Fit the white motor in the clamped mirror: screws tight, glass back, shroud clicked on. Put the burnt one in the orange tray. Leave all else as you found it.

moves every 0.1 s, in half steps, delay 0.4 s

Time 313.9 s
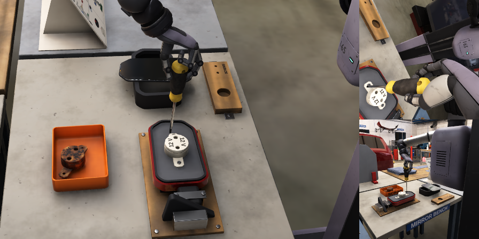C542 R509684494506596474593504536025t511518604i520556605m505556605r492536547e534624550

R497496498503348499500
R497496498501348498500
R498498496500346500500
R499498494500346500500
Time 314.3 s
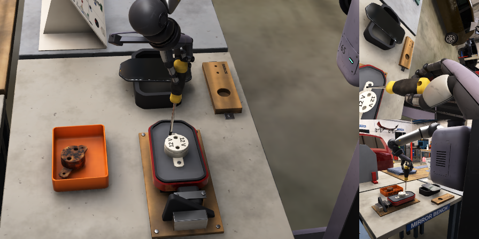C542 R509684494523597488531504595025t511518604i521555605m505556605r492536547e534617534

R500498493500346500500
R502498492500348500500
R502498492500348500500
R504498493500348500500
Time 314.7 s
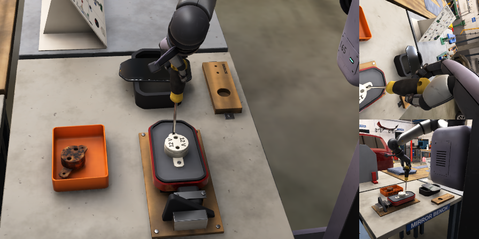C542 R508684495523597511446504584025t510518604i521555605m505556605r492536547e537608532

R507498493499346502500
R509498494499346502500
R508496495499354502500
R507496497501396503500
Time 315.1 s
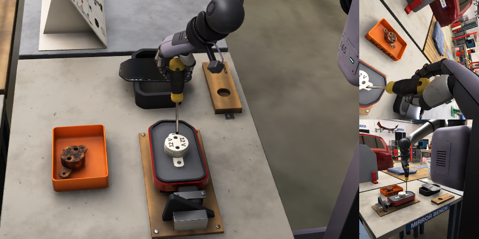C542 R507684494507597525401504511025t510518604i521555605m505556605r492536547e541604544

R502496497m500486494
R500498496499480502500
hold
hold
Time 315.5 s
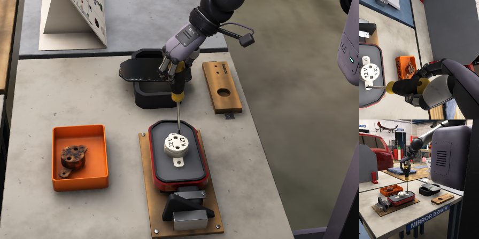C542 R507684494486597521427504431025t510518604i521555605m505556605r492536547e548606564

hold
R507498500499500509500
R512496500498500515500
R512496500498500515500
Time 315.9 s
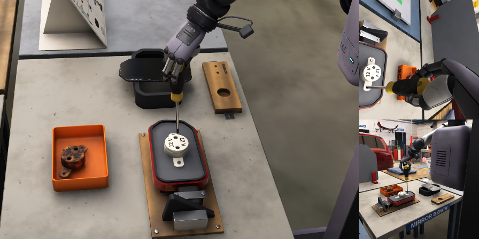C542 R507684493482597518439503421025t510518604i521555605m505556605r492536547e550607568

hold
hold
hold
hold
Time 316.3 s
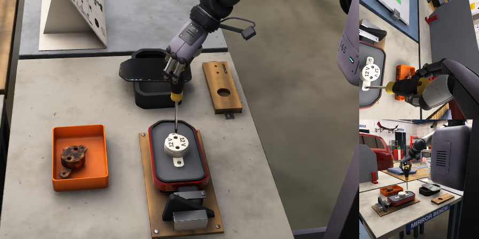C542 R508683493477596517439500421025t510518604i521555605m505556605r492536547e550608569

R500512496500498500500
R500522496499504502500e486520496
R499522494502542501500e469514469
R496514495500584500500
R496508495500618500500t506528491
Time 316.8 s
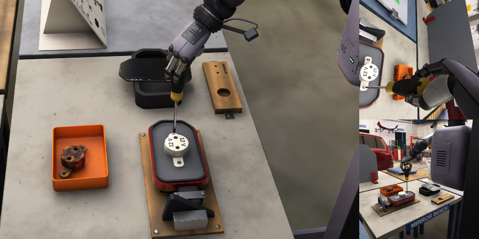C542 R508683494475595517439498421025t510518604i521555605m505556605r492536547e550608570

R493506496500630500500
R495506497502636501500
R496506500502636501500
R496506502502636501500e467522393
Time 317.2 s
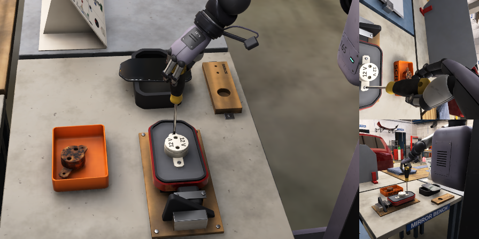C542 R508686493478595521425498434025t509518604i521555605m505556604r492536547e547610566

R498506503500636500500
R498506503500636500500
R500506504501636498500e489522423
R501506506501636498500e499508425
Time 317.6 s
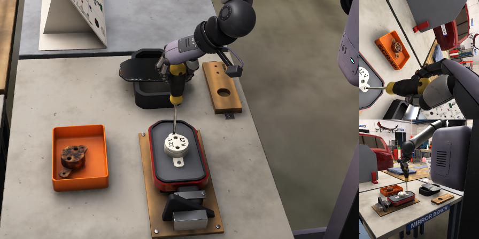C542 R507686493498595530400497503025t509518604i521555605m505556604r492536547e539608546

R501506506501636498500e504502432
R501506506500636500500
R502506504500636500500t507529491m499486494
R504506505500636500500
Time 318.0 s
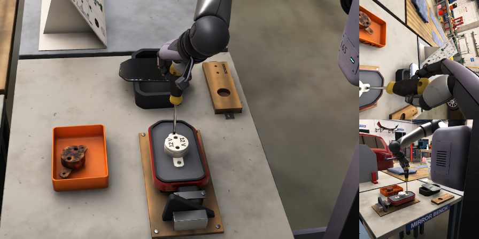C542 R507686494520595522431497573025t509518604i521555605m505556604r492536547e535612532

R504506505500634500500
R504506505500628500500
R505508503501620498500
R505508503499614497500
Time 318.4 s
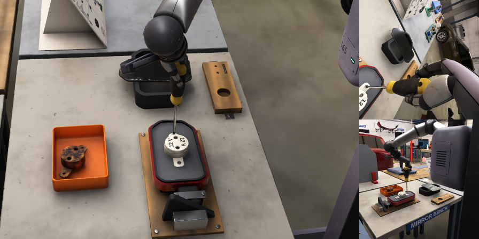C542 R508686494530595502502498600025t510518604i521555605m505556604r492536547e535614524

R506508501499606497500e499516582
R504506500499576497500e500516568
R503506499501542498500
hold
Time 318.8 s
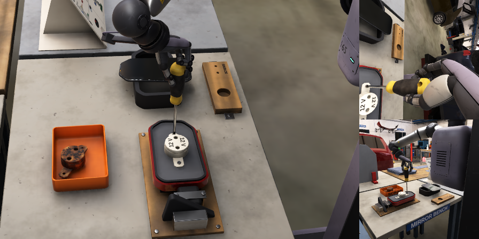C542 R508686494523595481569498573025t510517605i521555605m505555604r492536547e533618531

R500506496500506500500
hold
hold
Rt509529490i497486495
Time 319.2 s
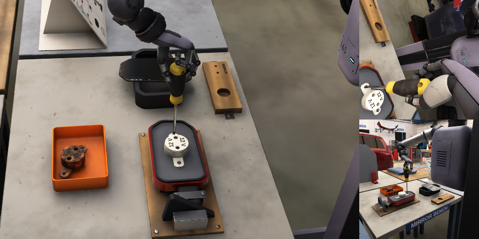C542 R508686495513595472594497533025t509517604i521554605m505555604r492536547e533620542

R502508497500518500500e501512522
R504508498500552500500e504526561
R506508499500582500500e512540599
R506506501500600500500e521542614
